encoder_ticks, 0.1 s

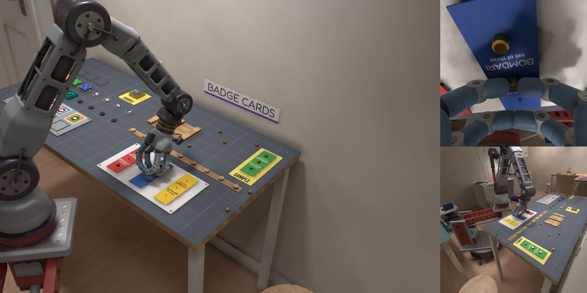R joints 66 29 116 -4 63 85, 452 -345 826, -24 41 -88, -85 -52 0, 6, tips 19 -11 130, 18 11 131, -18 6 129, -18 -6 130. Torso joints 300. Base. Camera -576 -355 1657, 80 -17 -58, -18 -98 5
2798,2381,3364,2007,2770,3016,6,19,-11,130,18,11,131,-18,6,129,-18,-6,130,300,0,0,2048

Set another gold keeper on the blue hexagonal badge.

2798,2383,3366,2007,2765,3017,8,19,-12,130,18,12,130,-18,7,129,-18,-7,130,300,0,0,2048
